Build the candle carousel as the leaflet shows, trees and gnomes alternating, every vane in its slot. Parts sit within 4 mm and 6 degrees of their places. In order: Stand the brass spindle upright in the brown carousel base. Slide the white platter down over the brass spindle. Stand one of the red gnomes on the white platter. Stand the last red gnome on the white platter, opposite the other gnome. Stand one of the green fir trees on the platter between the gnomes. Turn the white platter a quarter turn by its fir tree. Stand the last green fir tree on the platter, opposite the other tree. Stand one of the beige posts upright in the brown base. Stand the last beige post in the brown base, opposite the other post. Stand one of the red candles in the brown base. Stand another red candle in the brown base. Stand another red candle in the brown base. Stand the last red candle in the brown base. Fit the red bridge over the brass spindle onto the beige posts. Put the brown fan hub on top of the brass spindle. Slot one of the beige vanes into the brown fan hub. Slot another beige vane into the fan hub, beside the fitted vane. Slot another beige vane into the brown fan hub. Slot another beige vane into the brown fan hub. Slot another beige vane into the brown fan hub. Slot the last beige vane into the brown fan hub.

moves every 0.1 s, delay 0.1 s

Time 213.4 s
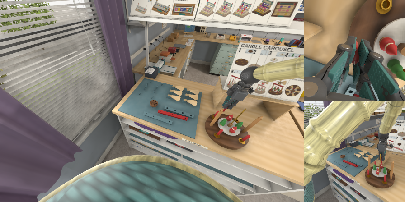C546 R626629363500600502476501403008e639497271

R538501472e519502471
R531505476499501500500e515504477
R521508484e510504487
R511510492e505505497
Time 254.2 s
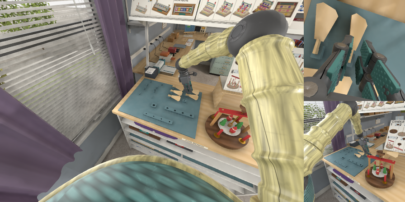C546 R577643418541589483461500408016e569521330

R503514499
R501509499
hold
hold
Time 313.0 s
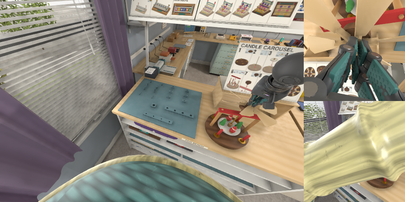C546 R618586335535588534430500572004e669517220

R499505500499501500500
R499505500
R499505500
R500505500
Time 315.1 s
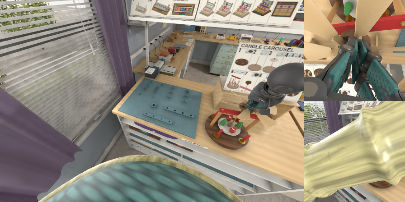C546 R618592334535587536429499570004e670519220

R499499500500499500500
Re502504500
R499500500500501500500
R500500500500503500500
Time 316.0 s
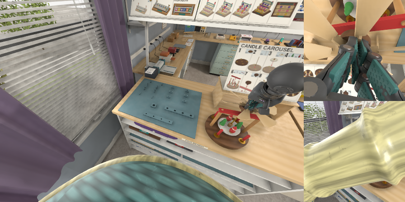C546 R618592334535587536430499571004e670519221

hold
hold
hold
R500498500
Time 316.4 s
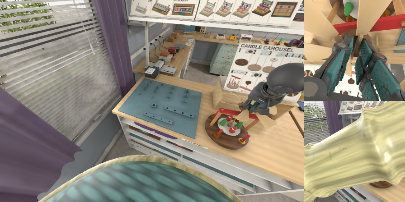C546 R618592334535587536430499571016e670519221

R499490501
R498481502500500500540
R492474507500500499540
R486471514500500499540e488480515
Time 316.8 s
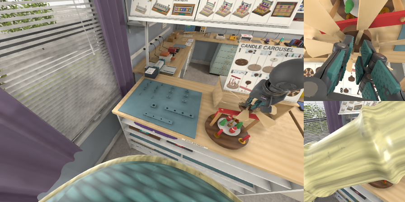C546 R618590334535587536430499571016e669518220

R479470522499500500532e484475523
R476470525e481473528
R475470526e479474529
R475472525e480477527
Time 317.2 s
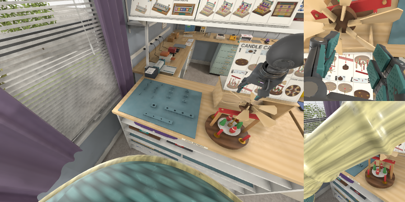C546 R610575342535587535430500571060e662507229

R479477521501500500500
R485483516
R493491508
hold
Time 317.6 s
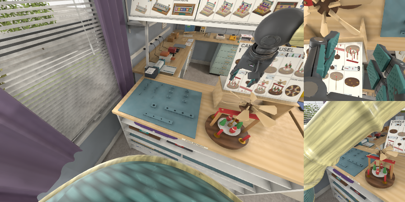C546 R601565351535587535430500571060e655498238

hold
hold
hold
hold
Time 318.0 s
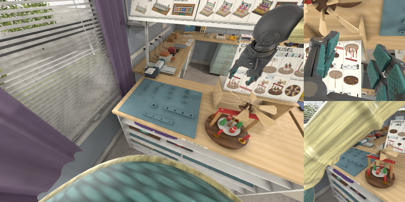C546 R601565352535587536430499571060e654498239

hold
hold
hold
hold
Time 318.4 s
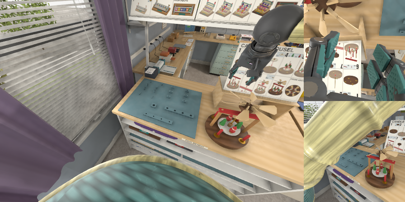C546 R601565352535586536430499571060e654498239

hold
hold
hold
hold
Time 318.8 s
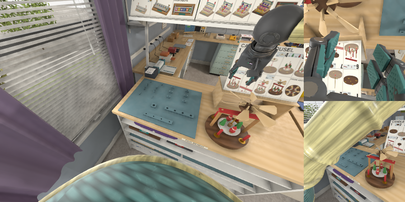C546 R601565352535586536430499571060e654498239

done
